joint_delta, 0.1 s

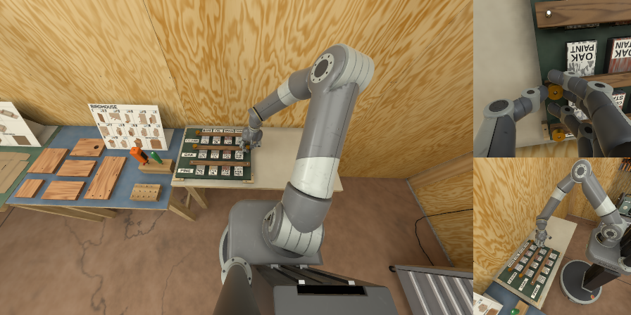R joints 17 45 30 113 -43 33 -55, 553 89 68, 2 9 -100, 16 98 9, 22, tips 0 -18 175, 30 2 175, 0 27 178, -30 4 175. Torso joints 865. Base. Camera 7 157 878, 50 1 -87, 1 -100 0

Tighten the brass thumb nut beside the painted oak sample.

R475487474508529478595485t500516493i500497499m500487497r500497499 B500500500
